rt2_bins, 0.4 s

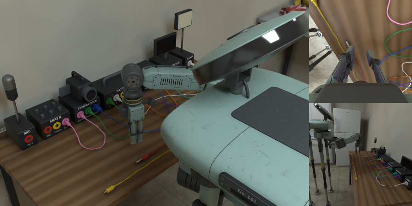R 584 -51 91, 0 0 -100, 95 -32 0, 34. Base. Camera -208 586 905, 61 -57 -55, -68 -73 0

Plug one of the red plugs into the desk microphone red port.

0 98 114 99 128 127 179 183 128 128 128
